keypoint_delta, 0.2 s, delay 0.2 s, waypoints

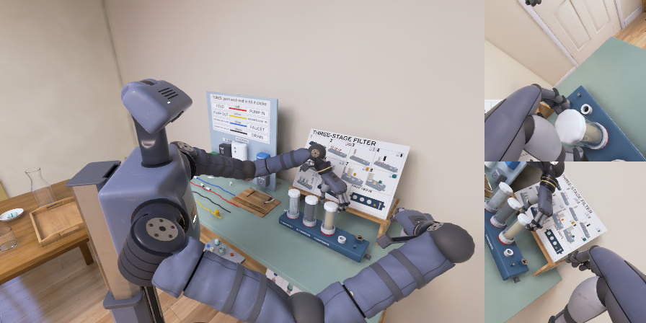R 426 481 517, 25 91 34, 12 -37 92, 96, tips 15 -12 123, 21 106 124, 4 106 125, -13 107 122, -28 104 102. L 342 573 810, -1 100 1, -65 -2 76, 60, tips 15 -9 124, 24 -84 125, 6 -84 125, -10 -40 63, -21 -39 57. Base. Camera 742, -1 41 91, 100 3 0

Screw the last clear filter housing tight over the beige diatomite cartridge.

R500500500499500498502501498 L500500500467500443532499552t500500500i500499500m500500500r500500503l500500501 B499500500
